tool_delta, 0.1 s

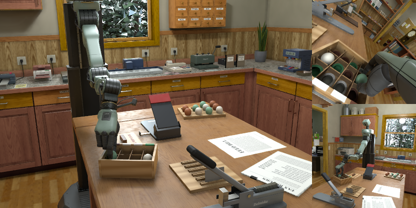R -182 504 1099, -1 100 -2, -9 -2 -100, 20, tips 20 29 149, 20 83 150, 8 54 76, -14 52 68. Base. Camera 574, -1 27 96, 100 2 0

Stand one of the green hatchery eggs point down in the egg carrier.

R500500500500500500502t500498500i500502500m500500500r500500500 B500500500
